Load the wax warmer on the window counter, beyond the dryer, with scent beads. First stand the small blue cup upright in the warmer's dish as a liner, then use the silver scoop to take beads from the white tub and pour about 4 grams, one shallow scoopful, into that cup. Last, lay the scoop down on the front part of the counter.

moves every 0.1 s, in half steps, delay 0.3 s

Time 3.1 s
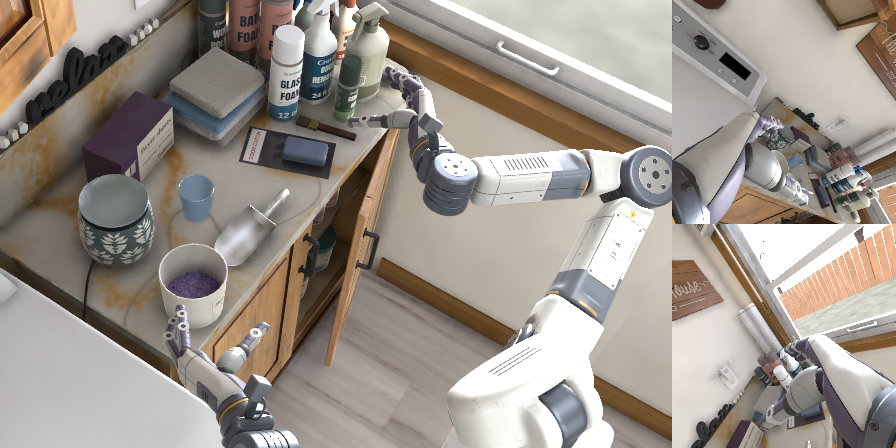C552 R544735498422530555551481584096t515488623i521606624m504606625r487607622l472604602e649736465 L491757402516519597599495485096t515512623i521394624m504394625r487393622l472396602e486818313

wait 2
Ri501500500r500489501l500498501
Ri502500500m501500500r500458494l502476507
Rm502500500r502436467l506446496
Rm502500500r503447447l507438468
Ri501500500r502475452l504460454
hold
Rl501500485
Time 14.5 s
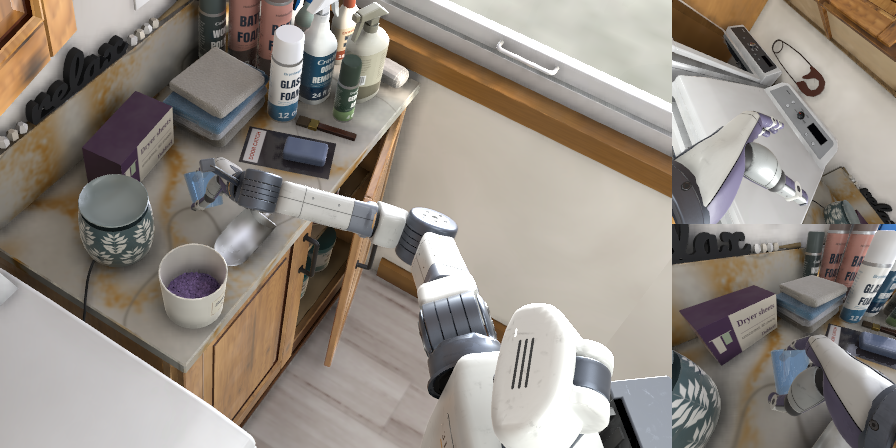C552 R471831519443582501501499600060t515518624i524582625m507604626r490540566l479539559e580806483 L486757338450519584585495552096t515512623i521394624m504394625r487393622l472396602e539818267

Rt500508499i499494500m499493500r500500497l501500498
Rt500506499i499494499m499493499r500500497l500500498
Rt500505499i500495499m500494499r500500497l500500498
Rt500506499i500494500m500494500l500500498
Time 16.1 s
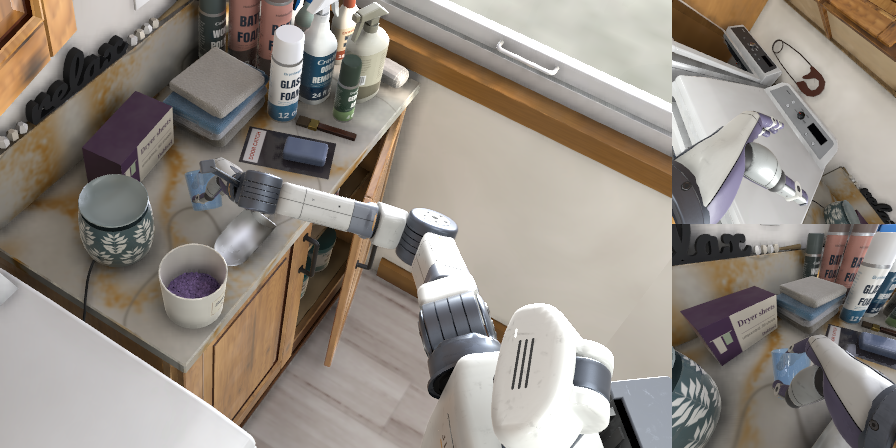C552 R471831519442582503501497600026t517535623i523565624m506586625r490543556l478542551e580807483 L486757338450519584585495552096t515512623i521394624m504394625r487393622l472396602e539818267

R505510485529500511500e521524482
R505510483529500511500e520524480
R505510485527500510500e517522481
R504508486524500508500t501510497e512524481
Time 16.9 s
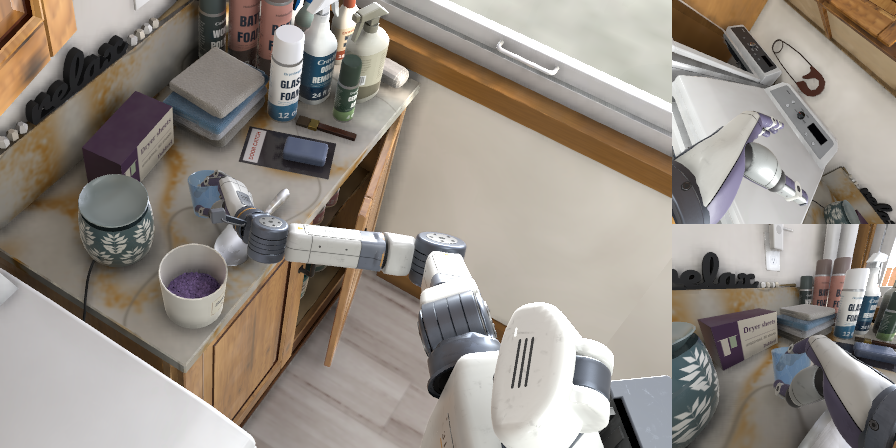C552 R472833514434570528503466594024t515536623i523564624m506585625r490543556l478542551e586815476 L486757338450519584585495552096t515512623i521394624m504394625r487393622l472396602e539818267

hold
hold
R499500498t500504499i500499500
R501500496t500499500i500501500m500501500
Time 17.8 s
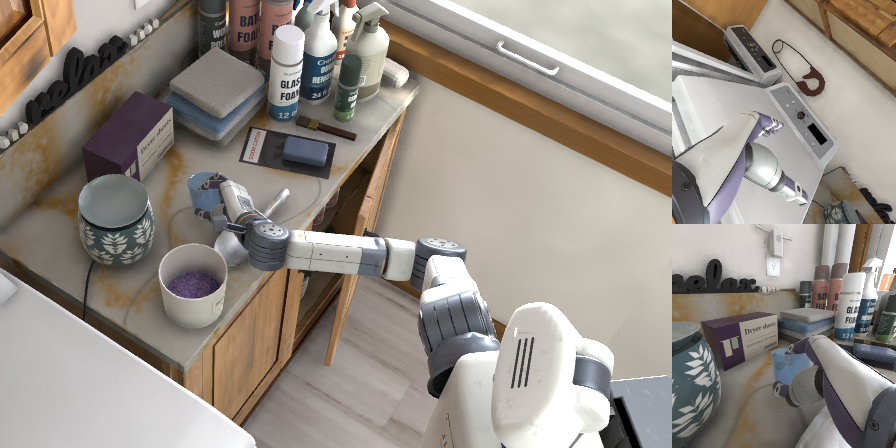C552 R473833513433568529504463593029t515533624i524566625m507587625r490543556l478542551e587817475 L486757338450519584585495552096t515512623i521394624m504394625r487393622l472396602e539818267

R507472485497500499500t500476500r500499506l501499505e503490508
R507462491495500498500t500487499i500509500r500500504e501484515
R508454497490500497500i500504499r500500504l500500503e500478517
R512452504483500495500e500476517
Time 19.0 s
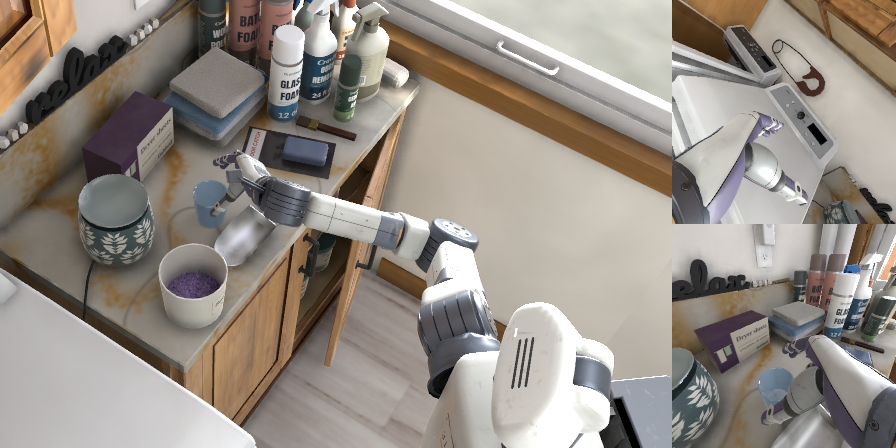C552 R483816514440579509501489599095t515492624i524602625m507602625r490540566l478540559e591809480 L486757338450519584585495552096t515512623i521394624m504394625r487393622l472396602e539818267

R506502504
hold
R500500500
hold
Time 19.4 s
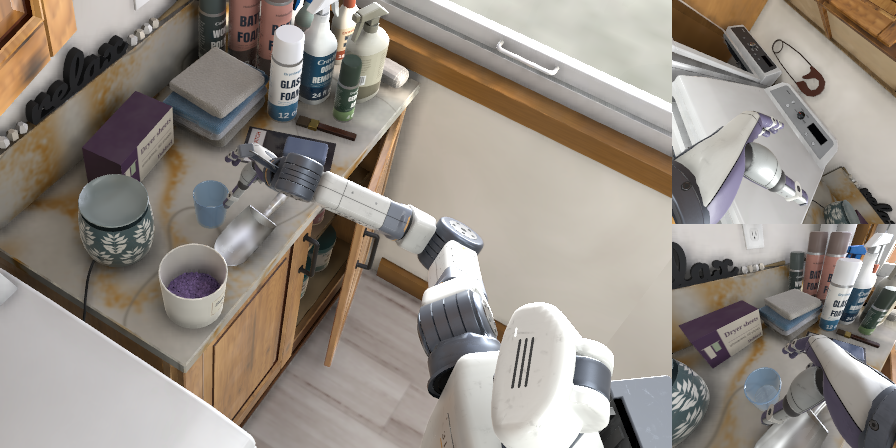C552 R487817517442582501501500600095t515492624i524602625m507602625r490540566l478540559e592809480 L486757338450519584585495552096t515512623i521394624m504394625r487393622l472396602e539818267

hold
R497506497e501494504
R494516496
R489528493499500498500
R483534493
R475540496
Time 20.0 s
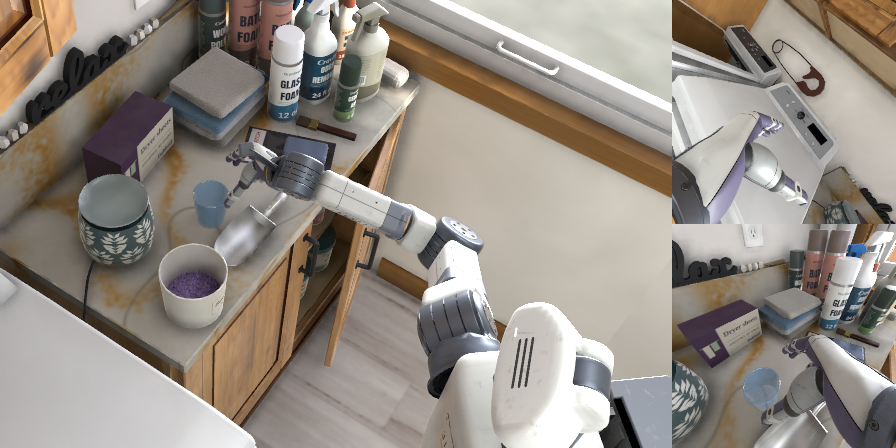C552 R487817517442582501501500600095t515492624i524602625m507602625r490540566l478540559e592809480 L486757338450519584585495552096t515512623i521394624m504394625r487393622l472396602e539818267

R472540499
R473540501
R475536500
R478530499e488498502
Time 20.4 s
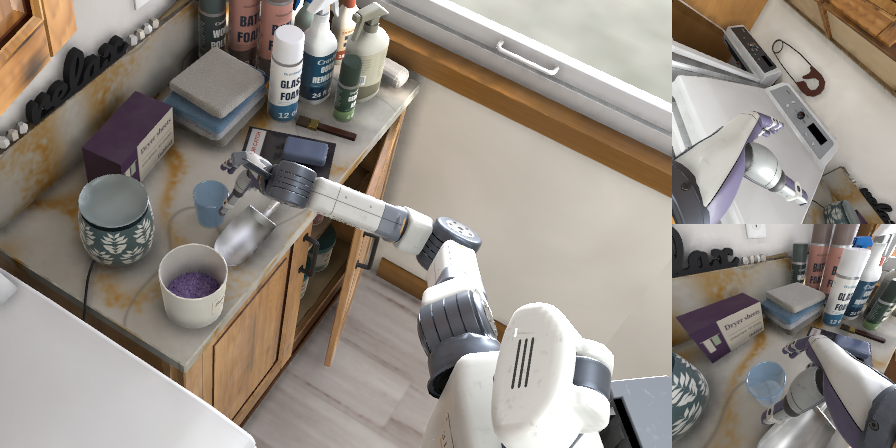C552 R484823516443582501501500600095t515492624i524602625m507602625r490540566l478540559e590809480 L486757338450519584585495552096t515512623i521394624m504394625r487393622l472396602e539818267

R485522501
R492512501
hold
hold
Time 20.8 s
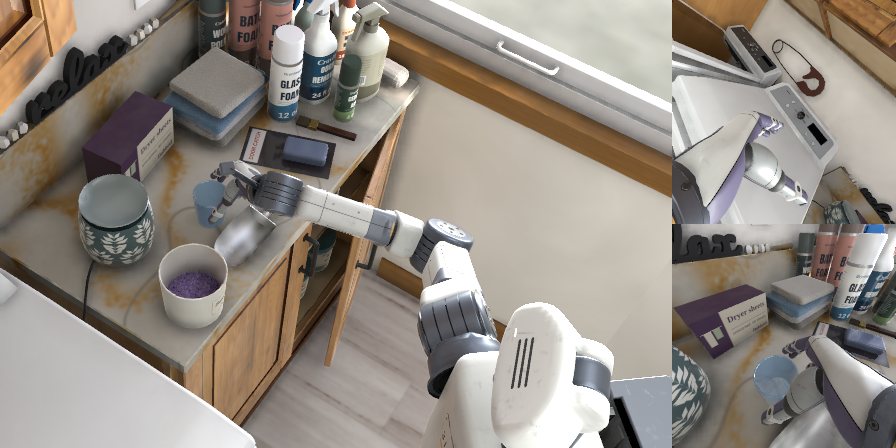C552 R479830516443582501501500600095t515492624i524602625m507602625r490540566l478540559e587810480 L485757338450519584585495552096t515512623i521394624m504394625r487393622l472396602e539818267

hold
Rt500506500i500495500m500495500
hold
Ri500495500m500495500
Rt500504500i500495500m500495500
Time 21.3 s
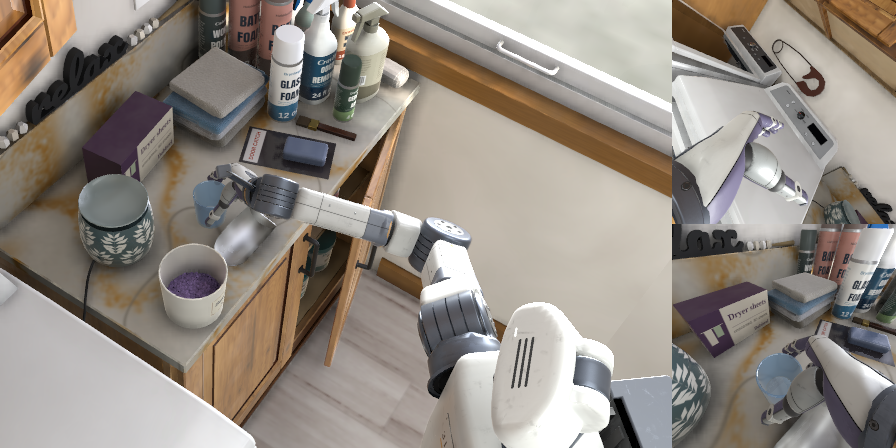C552 R478831516443582501501500600092t515493624i524600625m507601625r490540566l478540559e587810480 L486757338450519584585495552096t515512623i521394624m504394625r487393622l472396602e539818267

Rt500505500i500495500m500495500
Rt500505500i500495500m500495500
Rt500505500i500495500m500495500
Rt500505500i500495500m500495500
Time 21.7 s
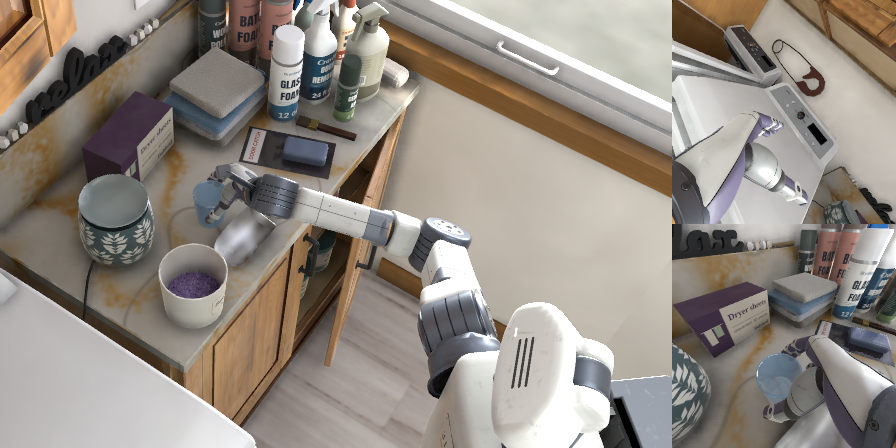C552 R478831516443582501501500600078t515500624i524593625m507594625r490540566l478540559e587810480 L486757338450519584585495552096t515512623i521394624m504394625r487393622l472396602e539818267

Rt500505500i500495500m500495500
Rt500505500i500495500m500495500
Rt500505500i500495500m500495500
Rt500499500i500501500m500495500
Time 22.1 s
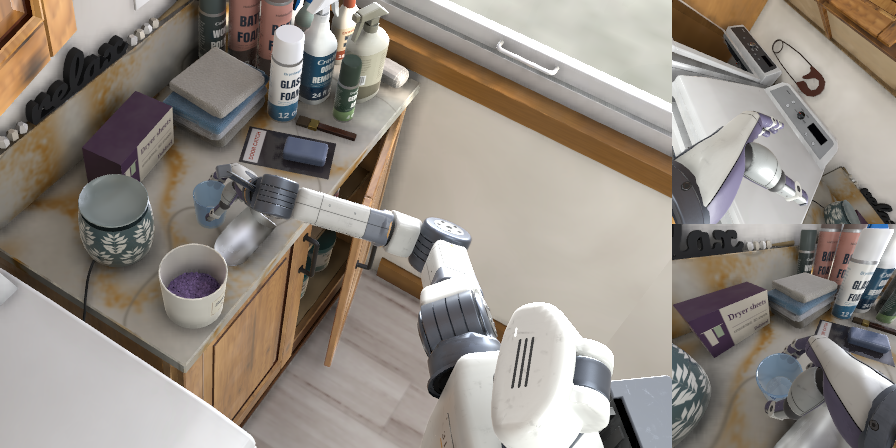C552 R478831516443582501501500600068t515506624i524588625m507589625r490540566l478540559e587810480 L486757338450519584585495552096t515512623i521394624m504394625r487393622l472396602e539818267

Rt500503500i500499500m500499500
Rt500510500i500496500m500497500r500500498l501500499
Rt501517499i499493500m500495499r500500497l501500497
Ri499493500m500494499
Rt501516499i499491500m500492499r500500497
Rr500500497l500500498
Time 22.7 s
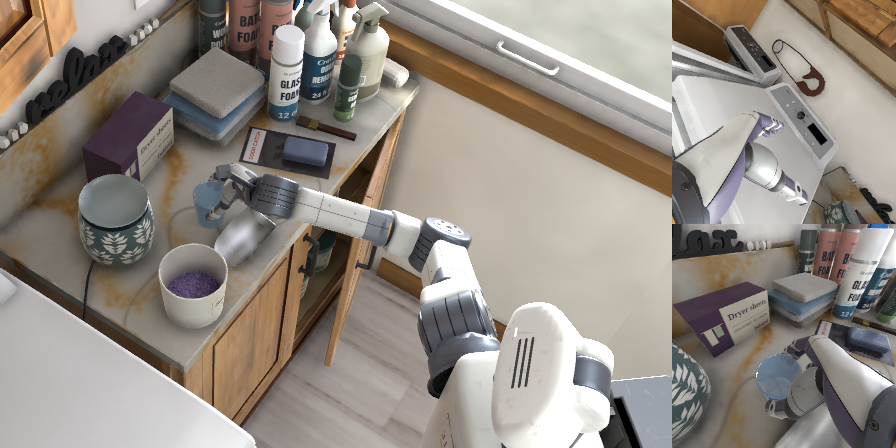C552 R478831516443582501501500600064t515507624i524586625m507585625r490540566l479540559e587810480 L486757338450519584585495552096t515512623i521394624m504394625r487393622l472396602e539818267

Rl500500498
Rr500500497l500500498
Rl500501498
Rr500501497l500501498
R500492500
R499482498r500501498l500501498
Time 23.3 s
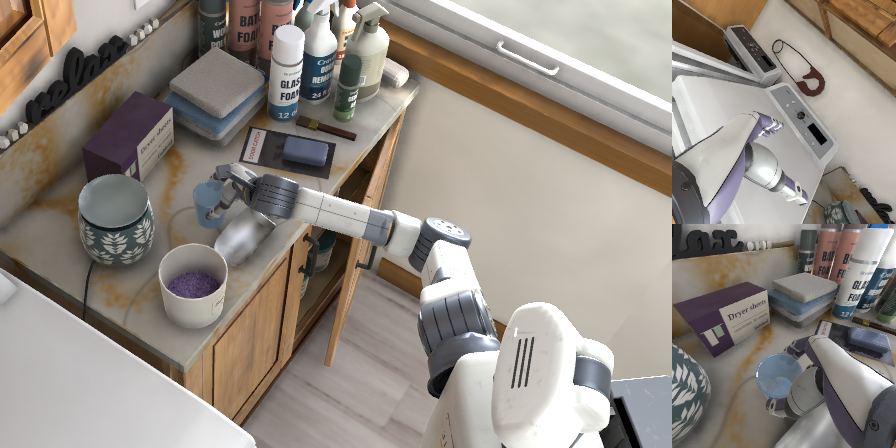C552 R478831516443582501501500600062t515509624i523585626m507585625r490540560l479540554e587810480 L486757338450519584585495552096t515512623i521394624m504394625r487393622l472396602e539818267

R499456498
R500432500
R496404499r499501499e480468522
R490390495500498500500e470456528
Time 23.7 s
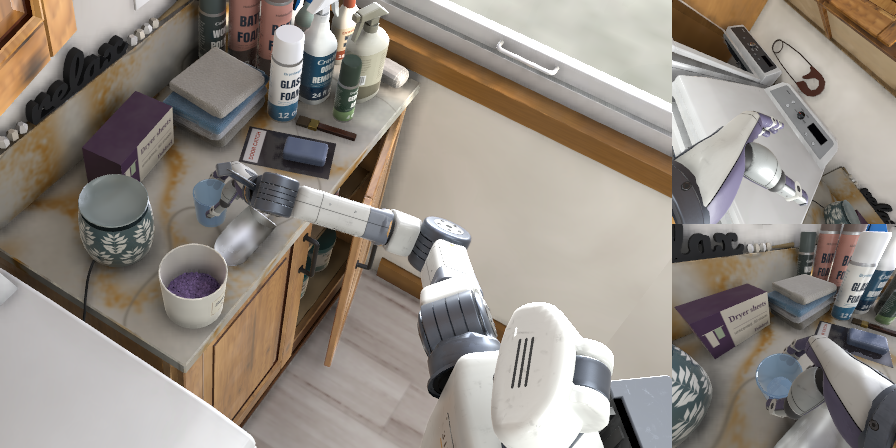C552 R478829516443582501501500600062t515509624i523585626m507585625r490541557l478541552e586809480 L486757338450519584585495552096t515512623i521394624m504394625r487393622l472396602e539818267

R474386488500496500500e458446532
R457392479500494500500e446436532
R436404470500492500500e435424532
R419422463500488500500e434412530
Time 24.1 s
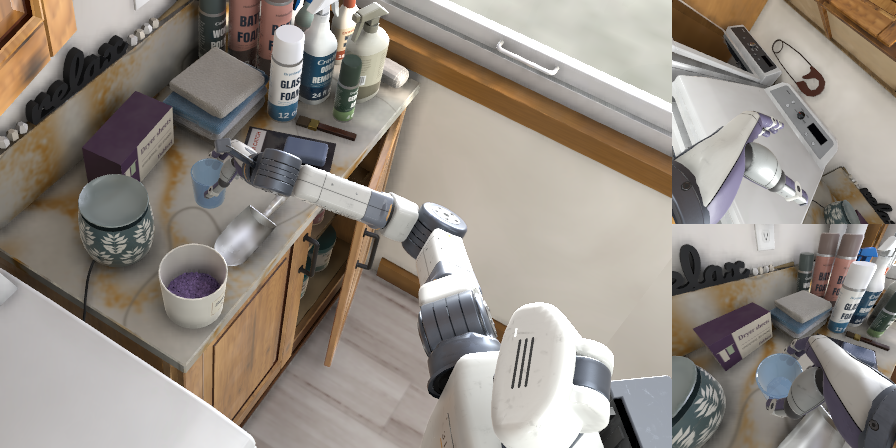C552 R476809515443582500500500600062t515509624i523585626m507585625r490542556l478541551e581802485 L486757338450519584585495552096t515512623i521394624m504394625r487393622l472396602e539818267

R406440455500486500500e433398526
R398456451500484500500e435380521
R398474451500486500500e436364512
R403490454498488501500
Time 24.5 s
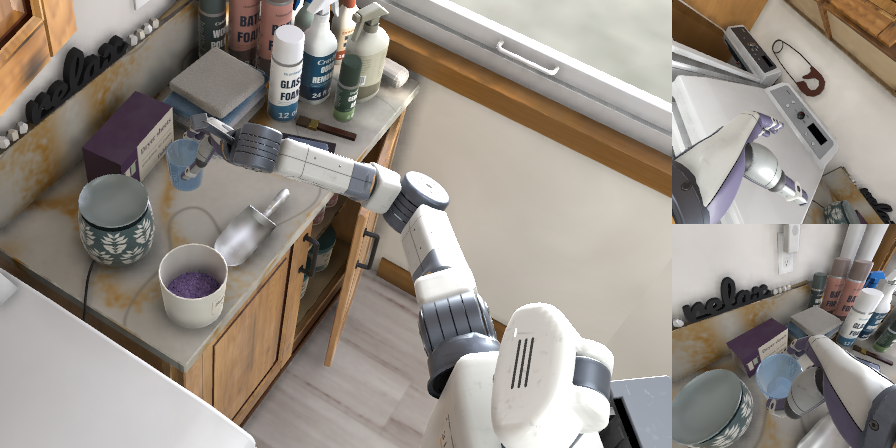C552 R462793508443582496493500600062t515509624i523585626m507585625r490542556l478541551e569786491 L486757338450519584585495552096t515512623i521394624m504394625r487393622l472396602e539818267

R416510460499492503500
R428524466501494502500
R444532473
R459528481
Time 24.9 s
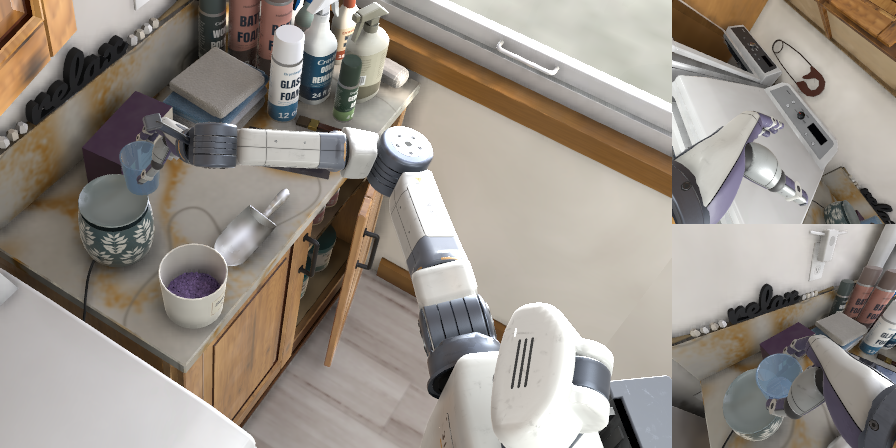C552 R446790501444582492486500599062t515509624i523585626m507585625r490542556l478541551e560766492 L485757338449519584585495552096t515512623i521394624m504394625r487393622l472396602e539818267

R477520489
hold
hold
hold
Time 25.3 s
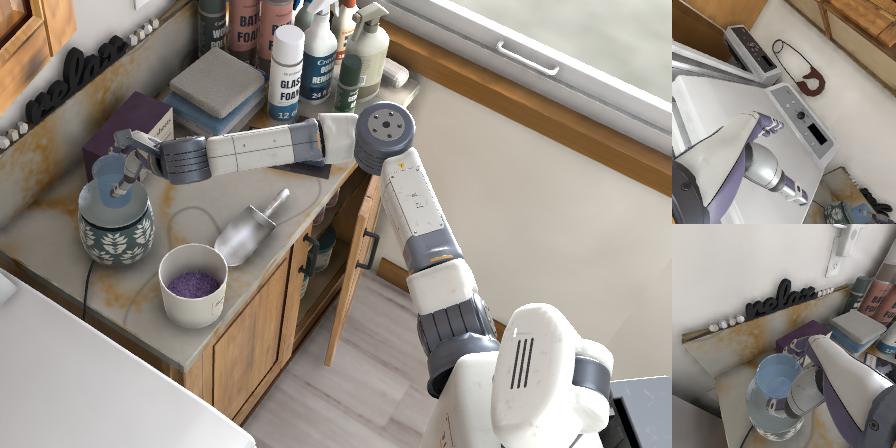C552 R436795496443582491484500599062t515509624i523585626m507585625r490542556l478541551e549747487 L485758338450519584585495552096t515512623i521394624m504394625r487393622l472396602e539818267

hold
R500504500
R501508502
R501514502
R501516502
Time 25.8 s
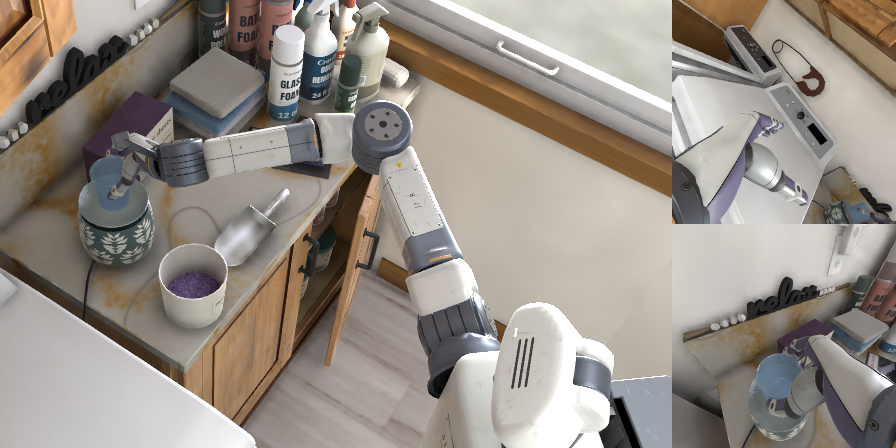C552 R435796495443582491484500599062t515509624i523585626m507585625r490542556l478541551e549747487 L486757338450519584585495552096t515512623i521394624m504394625r487393622l472396602e539818267

R501516502
R500514500
R500510500
R499506498
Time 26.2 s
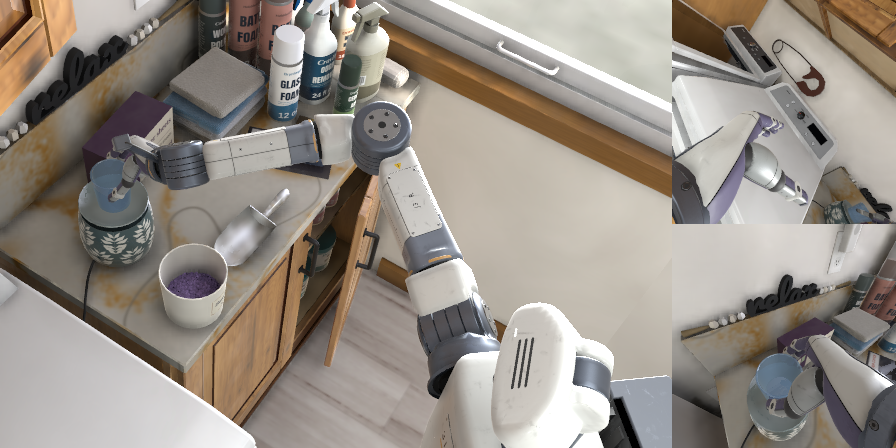C552 R436798496443582491484500599062t515509624i523585626m507585625r490542556l478541551e549747487 L486757338450519584585495552096t515512623i521394624m504394625r487393622l472396602e539818267

R500502500
hold
hold
Rt500508500i500496500m500496500
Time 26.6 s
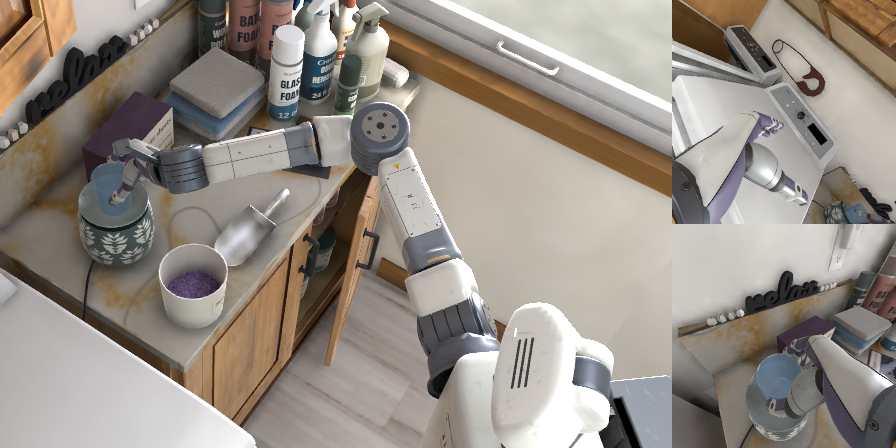C552 R435800496443582491484500599062t515509624i523585626m507585625r490542556l478541551e548748487 L486757338450519584585495552096t515512623i521394624m504394625r487393622l472396602e539818267

Rt499500500i499500500m500499500
Rt500498500i500502500m500502500
Rt500496500i500504500m500504500
Rt500491500i500509500m500509500r500499502l500499502
Ri500507500r500499504l500499504
Rt500495500l500499503
Rt500499500m500501500r500499506l501498503
R503496501l501498503
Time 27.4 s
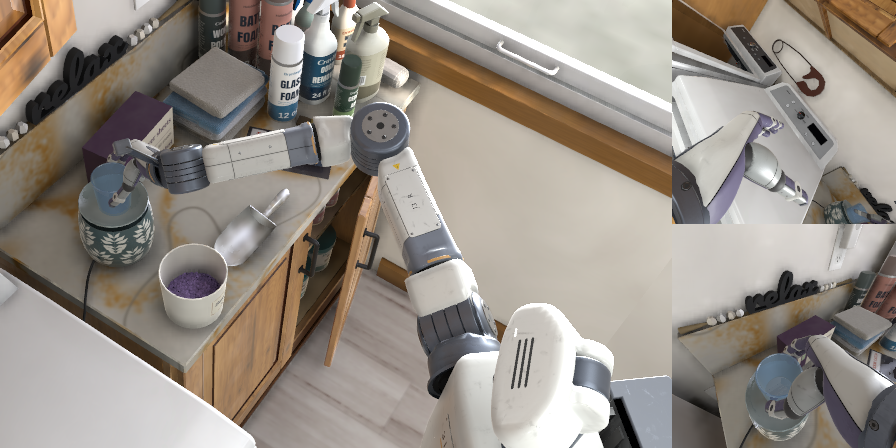C552 R436800496443582491484500599075t515502625i523592626m507592626r490541557l478541552e548748487 L486757338450519584585495552096t515512623i521394624m504394625r487393622l472396602e539818267

R509486501r500500505l501499503
R522468503r500500502
R536444504r500500502l500500502
R557436512500496500500
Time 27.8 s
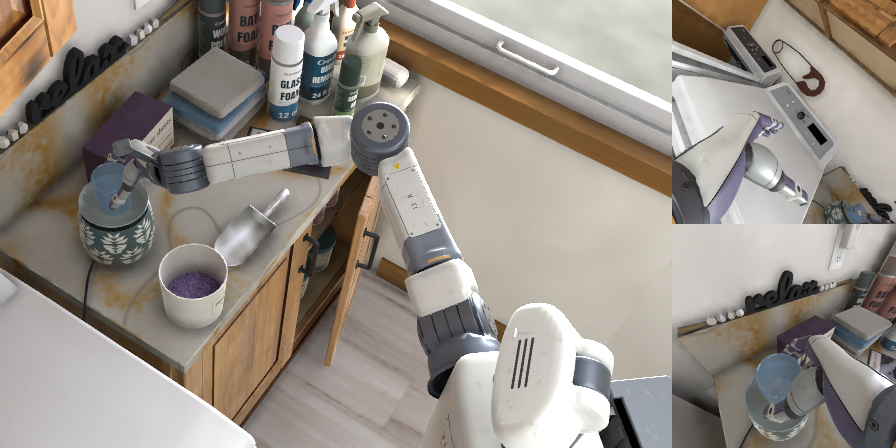C552 R436800496443582491484500599081t515499624i523594626m507594625r490540564l479539557e549748487 L485757338450519584585495552096t515512623i521394624m504394625r487393622l472396602e539818267

R577440519503488501500e567656523
R595468528505476502500e572704506
R603502538510468503500
R608532547514464504500
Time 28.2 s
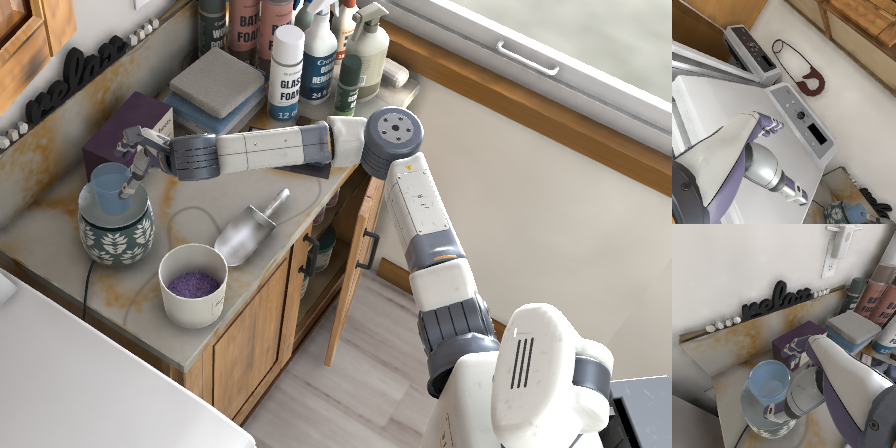C552 R444790497443582491483499599081t515499624i523594626m507594625r490540566l478539559e559763492 L486757338450519584585495552096t515512623i521394624m504394625r487393622l472396602e539818267

R608544547515462505500
R607548545515464505500e589614451
R606552543514464504500e588586454
R602556542514466504500e584566455
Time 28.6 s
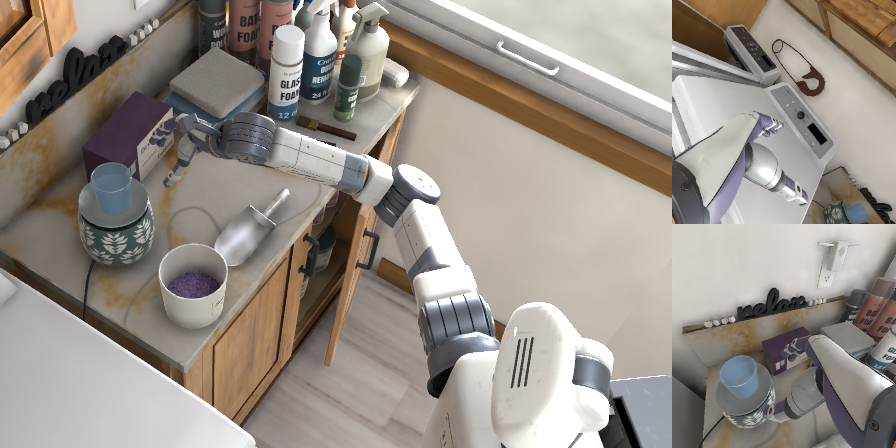C552 R462790504444581484463493593081t515499624i523594626m507594625r490540566l478539559e573798487 L485757338450519584585495552096t515512623i521394624m504394625r487393622l472396602e539818267

R599560541512466504500
R595564541510468505500
R594566537510468503500
R591570536510470503500
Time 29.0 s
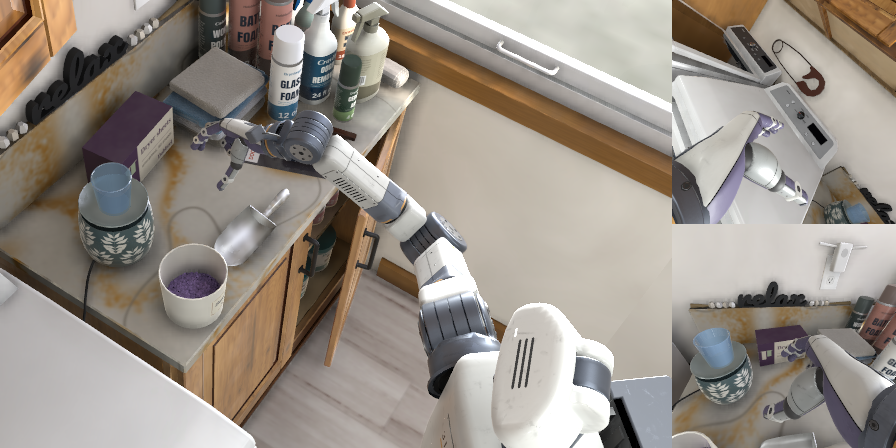C552 R482800512446581478443484581081t515499624i523594626m507594625r490540566l478539559e589813478 L486757338450519584585495552096t515512623i521394624m504394625r487393622l472396602e539818267

R589572536511472502500
R584572534510474503500
R576566530509476501500
R562554525507480502500
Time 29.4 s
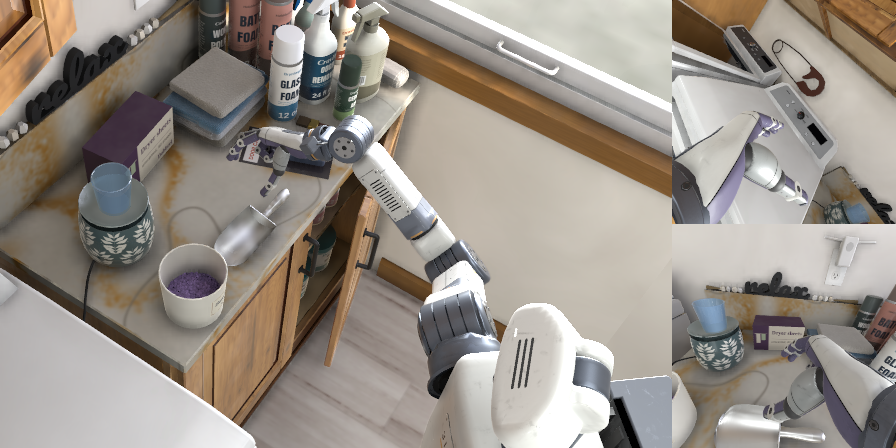C552 R500812518449581473429478567081t515499624i523594626m507594625r490540566l478539559e599819470 L486757338450519584585495552096t515512623i521394624m504394625r487393622l472396602e539818267

R543538519504486501500
R523522511503492501500
R510510503502496499500
hold
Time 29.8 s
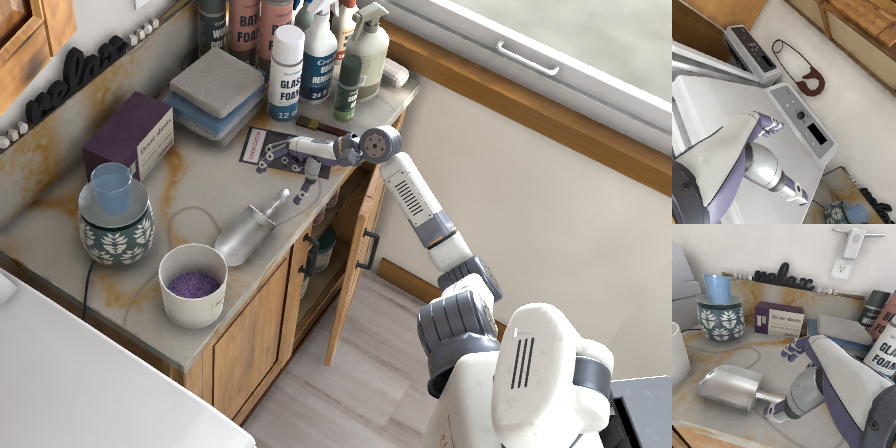C552 R514824524452582470421473555081t515499624i523594626m507594625r490540566l478539559e603821466 L486757338450519584585495552096t515512623i521394624m504394625r487393622l472396602e539818267

hold
hold
R498502501t500511500i500489500m500488500
R496504499
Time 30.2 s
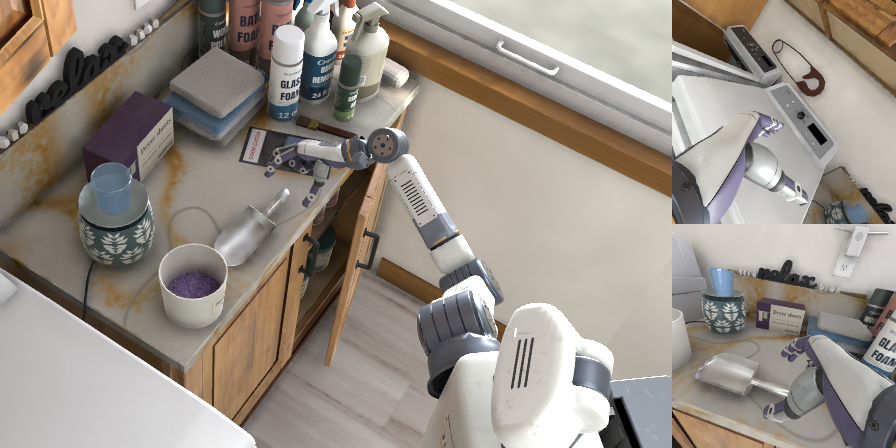C552 R516826525453583469419473552081t515499624i523594626m507594625r490540566l478539559e604821466 L486757338450519584585495552096t515512623i521394624m504394625r487393622l472396602e539818267

R495508498t500511500i500489500m500488500
R492512496t500510500i500489500m500488500
R492514494t500510500i500489500m500488500
R490516495t500510500i500488500m500488500
R490518495t500510500i500494500m500494500
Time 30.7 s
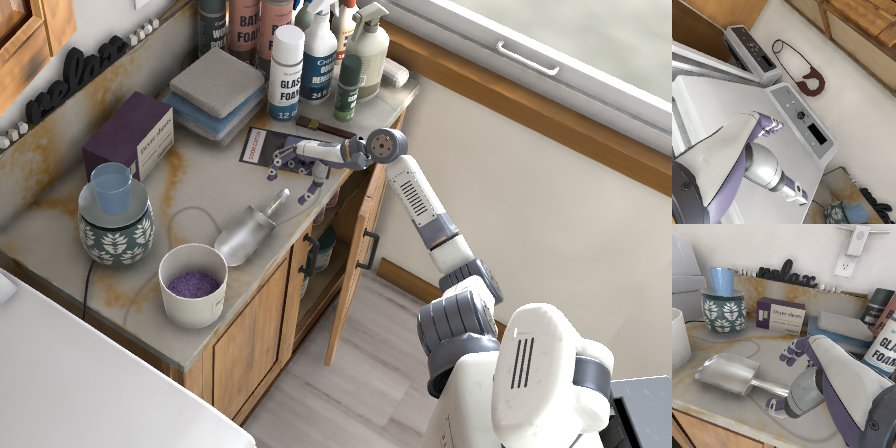C552 R515827524453583469419473552057t515510625i523583626m507582626r490540566l478539559e603822466 L486757338450519584585495552096t515512623i521394624m504394625r487393622l472396602e539818267

R489522493t500501500i500498500m500499500
R487524492t500504499i500496499m500496499r500500499l501501500
R486524490t500503500i500498500m500499500r501500500
R485522493t500507499i500496499m499496499r500500499
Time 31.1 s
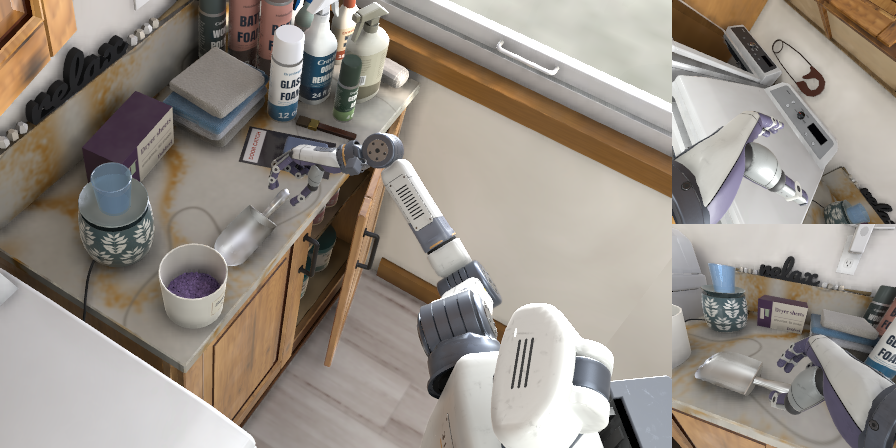C552 R513830524453583469419473552033t515522625i523571626m507569626r490540566l478539559e602823465 L486757338450519584585495552096t515512623i521394624m504394625r487393622l472396602e539818267

R487524492t501513497i500494499m499494498r500500497l500500498
R487522492t500501500i501500500m500501500r499500500l500500501
R488522491t500497501i500502501r500500501
R489520493
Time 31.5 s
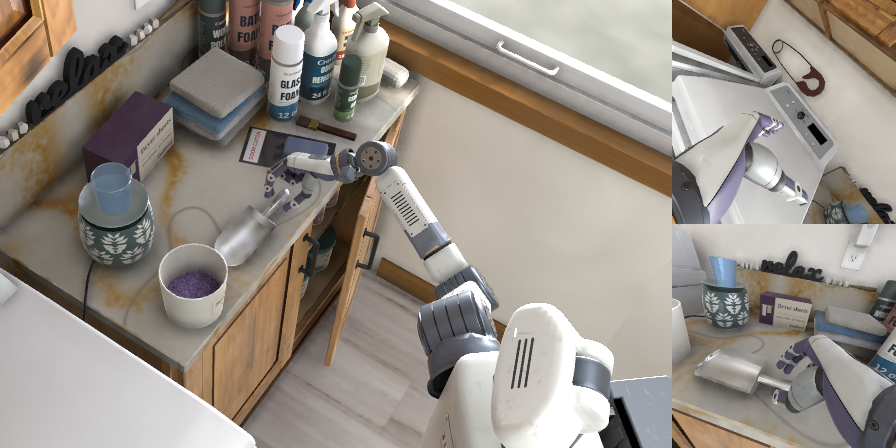C552 R510834522453583469419473552026t515526624i523567625m506567625r490540566l479539559e601825463 L486757338450519584585495552096t515512623i521394624m504394625r487393622l472396602e539818267

R492516494
R494510496
hold
hold
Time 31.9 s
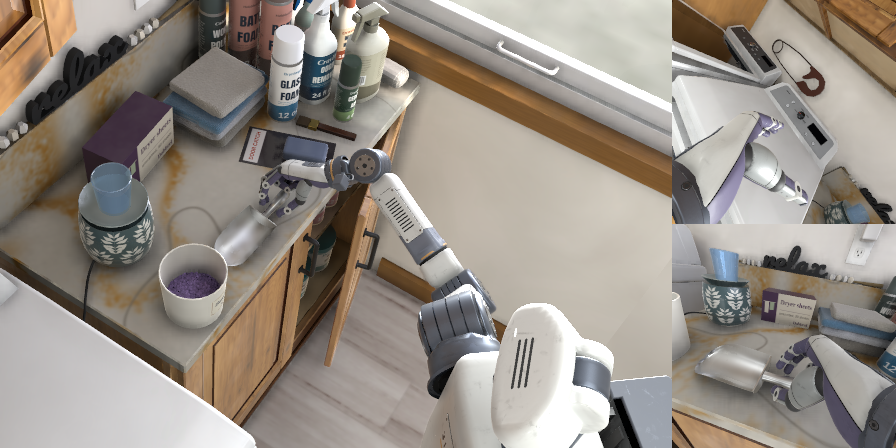C552 R509838521453583469419473552027t515526624i524568626m506568625r490540566l479539560e600826462 L486757338450519584585495552096t515512623i521394624m504394625r487393622l472396602e539818267

hold
Rt500506500i500494500m500495500
hold
Rt500506500i500493500m500495500
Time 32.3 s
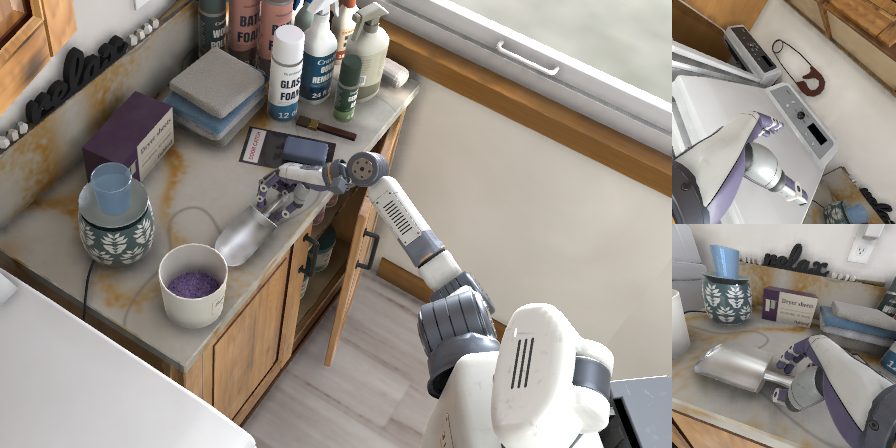C552 R508839520453583469419473552028t515525625i523568626m506568625r490540566l479539560e600827462 L486757338450519584585495552096t515512623i521394624m504394625r487393622l472396602e539818267

Rt500505500i500493500m500495500
Rt500505500i500493500m500495500
Rt500505500i500493499m500495500
Rt500504498i500496498m500498499
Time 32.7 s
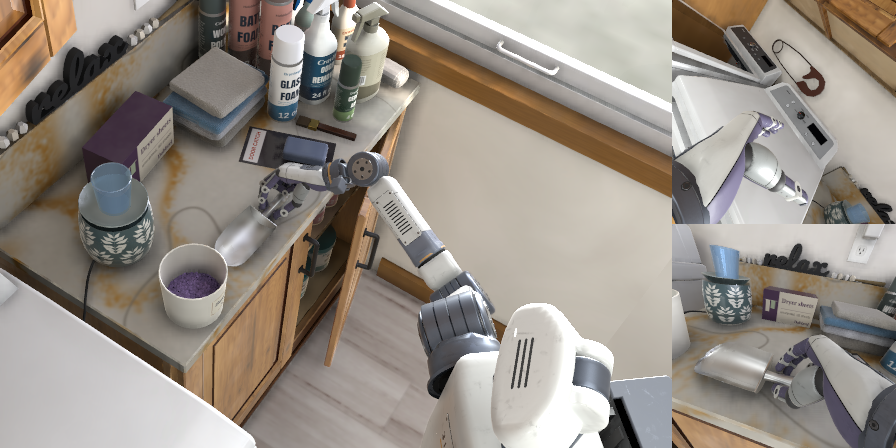C552 R508839520453583469419473552016t515531625i523562626m506563625r490540566l479539560e600827462 L486757338450519584585495552096t515512623i521394624m504394625r487393622l472396602e539818267

Rt501512496i499494498m499496498r500500498l500500498
Rt502520492i498491496m499493496r500500497
Rt502522492i498490496m499492496l501500497
Ri498489496m500491496r500500497
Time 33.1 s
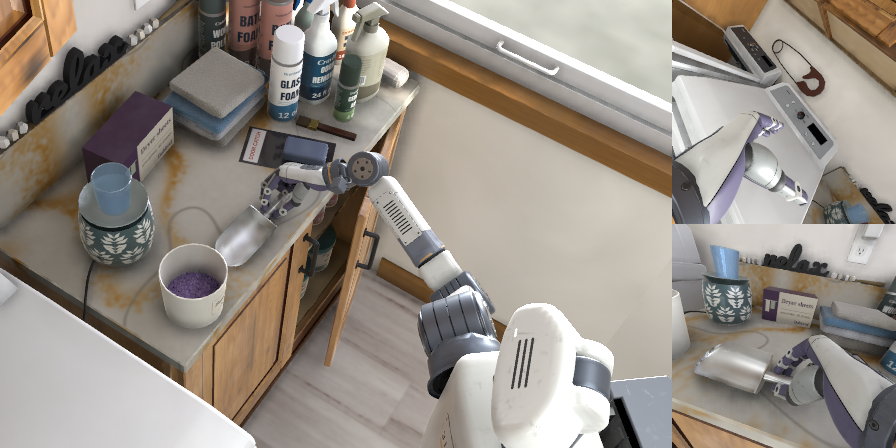C552 R508839520453583469419473552013t515532625i524558626m507560626r490540566l479539560e600827462 L486757338450519584585495552096t515512623i521394624m504394625r487393622l472396602e539818267

Rr500500497l501501497
hold
Rt502520493i497489496r500500497l500500498
Rr500500497l500500498
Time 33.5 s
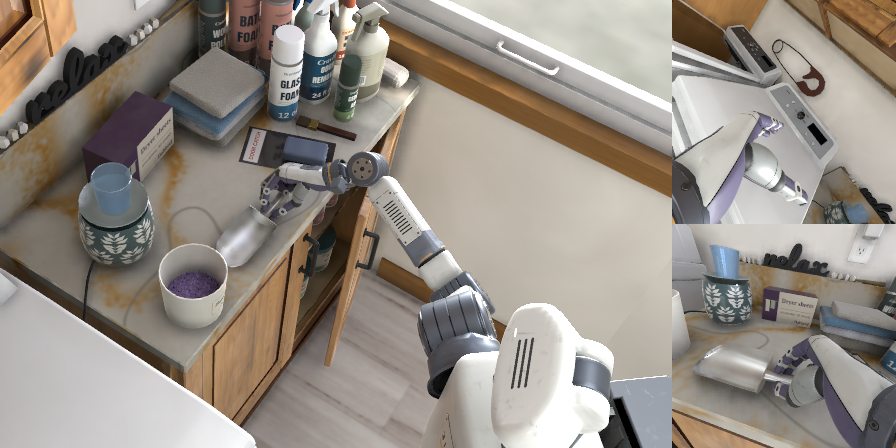C552 R508839520453583469419473552010t515534624i524558626m506560625r490540562l479539557e600827462 L486757338450519584585495552096t515512623i521394624m504394625r487393622l472396602e539818267

R498498501
R498488501504500499500r500501498l500501498
R494474500506498498500
R489444498513494495500
